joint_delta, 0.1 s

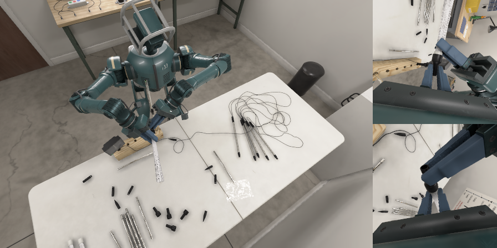R joints 109 30 -73 71 -76 82 -118, 579 -90 1078, 37 51 -78, 14 80 59, 16. L joints 125 22 -98 82 -52 46 74, 519 -78 1089, 32 -74 -59, 10 -59 80, 12. Torso joints 212. Base. Camera 907 -63 1770, -46 17 -87, 27 96 4

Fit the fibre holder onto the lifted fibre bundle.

R504498507506522520500484 L503496481490474476516489 B500500500
